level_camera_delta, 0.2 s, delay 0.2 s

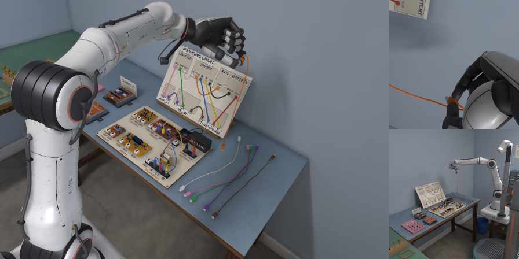R 201 403 792, 85 34 -40, 42 0 91, 0, tips 26 52 154, 26 81 156, 9 64 89, -14 61 79, -31 60 72. Base. Camera 1719, 7 66 74, 99 -11 0

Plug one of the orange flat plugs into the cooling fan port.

R500453506508525508500t502512495i502488494m500500500r500500499l501500500 B500500500
